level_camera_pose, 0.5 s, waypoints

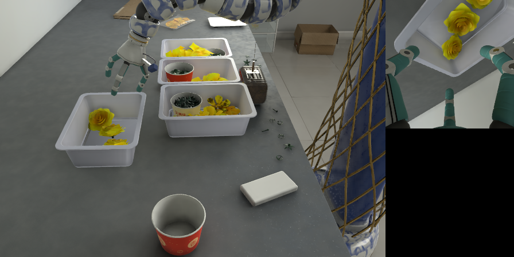R -232 487 921, -43 90 -8, -83 -43 -35, 110, tips 0 -63 147, 54 31 147, -55 31 147. Camera 645, 0 58 81, 100 0 0
R442622480457590492417457465110t500500500i500500500m500500500

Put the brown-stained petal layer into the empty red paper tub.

R493623491483598497414484453110i501500500
